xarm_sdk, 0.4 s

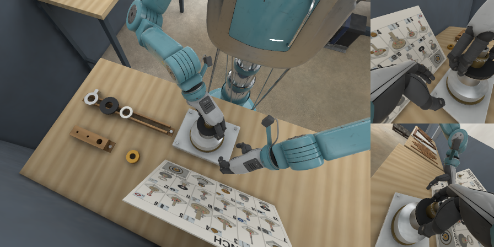R 420 -52 162, -1 1 -100, 50 87 0, 73, tips 14 4 124, 21 92 125, 4 93 125. L 478 46 122, -37 -31 -87, -86 47 20, 54, tips 15 -12 124, 21 -81 125, 5 -81 126. Base. Camera 643 -20 725, -32 -17 -93, -39 92 -4
right.set_servo_cartesian([420.1, -51.8, 162.3, 180.0, -0.7, 150.1])
right.set_gripper_position(646)
right.move_thumb(14.3, 4.2, 124.3)
right.move_index(21.1, 91.9, 125.3)
right.move_middle(4.2, 92.5, 125.3)
left.set_servo_cartesian([478.0, 46.0, 121.6, 167.2, -26.5, -112.9])
left.set_gripper_position(481)
left.move_thumb(15.4, -12.1, 124.2)
left.move_index(21.2, -81.5, 125.2)
left.move_middle(4.5, -81.4, 125.7)
base.move(0.0, 0.0, 0.0)

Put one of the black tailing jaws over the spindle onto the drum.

right.set_servo_cartesian([420.1, -51.8, 161.7, 179.9, -0.8, 150.0])
right.move_thumb(14.6, 3.6, 124.4)
right.move_index(21.0, 92.9, 125.3)
right.move_middle(4.2, 93.4, 125.2)
left.set_gripper_position(486)
left.move_thumb(15.7, -12.1, 123.9)
left.move_index(21.2, -81.6, 125.2)
left.move_middle(4.5, -80.7, 125.6)
base.move(0.2, -0.1, 0.0)
